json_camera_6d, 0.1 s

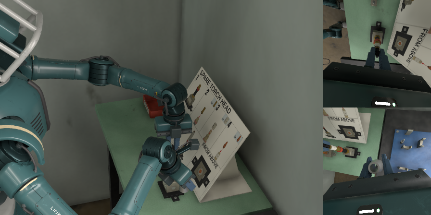R 73 217 1489, 41 52 75, 61 46 -65, 26. L 34 134 1675, -2 83 56, 98 -10 18, 12. Base. Camera 1239, 2 -82 -57
{"right": {"position": [0.073, 0.217, 1.489], "rotation": [0.681, -0.720, 0.132, 0.610, 0.458, -0.647], "gripper": 0.026}, "left": {"position": [0.034, 0.134, 1.675], "rotation": [-0.201, -0.556, 0.807, 0.979, -0.097, 0.177], "gripper": 0.012}, "base": [0.000, 0.000, 0.000]}

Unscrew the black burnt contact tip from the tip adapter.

{"right": {"position": [0.073, 0.216, 1.489], "rotation": [0.680, -0.721, 0.132, 0.610, 0.457, -0.647], "gripper": 0.000}, "left": {"position": [0.033, 0.134, 1.675], "rotation": [-0.651, -0.445, 0.616, 0.759, -0.360, 0.542], "gripper": 0.000}, "base": [0.000, 0.000, 0.000]}
